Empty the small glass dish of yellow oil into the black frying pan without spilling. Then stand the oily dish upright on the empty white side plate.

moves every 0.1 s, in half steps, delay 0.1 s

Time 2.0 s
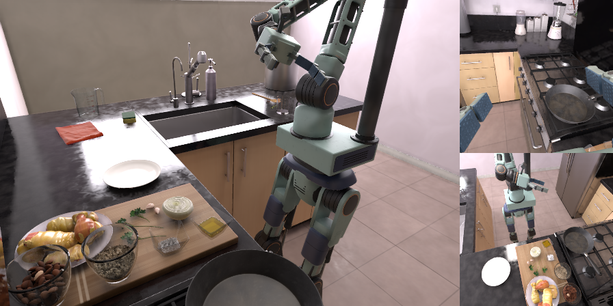C526 R540534424521529407411467469138e600481521

hold
Re496504514
Re487510538
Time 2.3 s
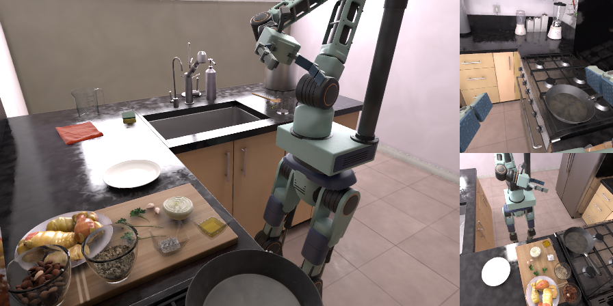C526 R540534424521529407411467469138e600481521

Re481514553
Re476518559
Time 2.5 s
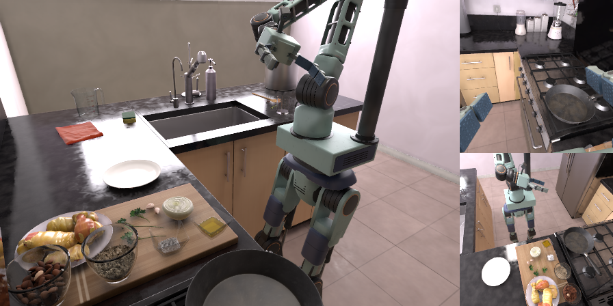C526 R540534424521529407411467469138e599482525

R500502500e474522561
Re472524559
